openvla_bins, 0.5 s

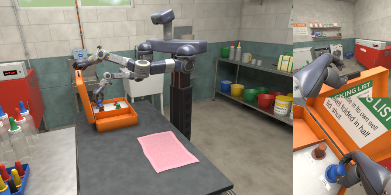R -420 35 1714, 4 93 36, -76 26 -59, 35, tips 15 21 124, 24 71 125, 6 71 125, -10 43 56, -22 41 51. L -477 -209 1382, -46 50 73, 89 21 42, 27, tips 15 -26 124, 24 -68 126, 6 -68 125, -10 -40 66, -21 -39 59. Base. Camera 741, -4 -93 -36

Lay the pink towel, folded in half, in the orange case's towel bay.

128 128 128 128 128 128 138 128 122 128 128 135 128 128 135 128 128 127 134 128 127 133 150 122 128 128 128 128 71 128 128 128 128 128 128 128 128 128 128 128 128 128 128 128 128 128 128
